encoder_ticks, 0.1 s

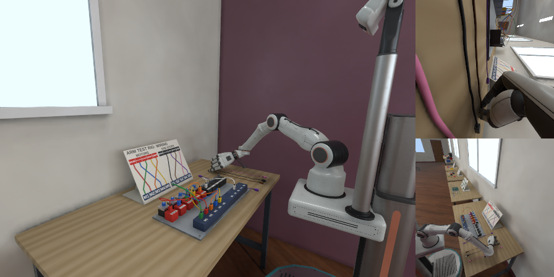R joints 34 65 68 -78 -81 11, 801 -206 14, 82 11 -57, -6 99 11, 0, tips 17 55 177, 22 83 180, 9 62 93, -14 58 82, -30 58 74. Torso joints 520. Base. Camera 69 1027 533, 52 -83 -19, -85 -53 2
2432,2792,2824,1158,1122,2177,0,17,55,177,22,83,180,9,62,93,-14,58,82,-30,58,74,520,0,0,2048

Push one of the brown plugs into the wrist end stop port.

2431,2763,2840,1145,1126,2192,0,23,78,169,27,54,169,9,63,90,-14,60,80,-30,59,73,520,0,0,2048
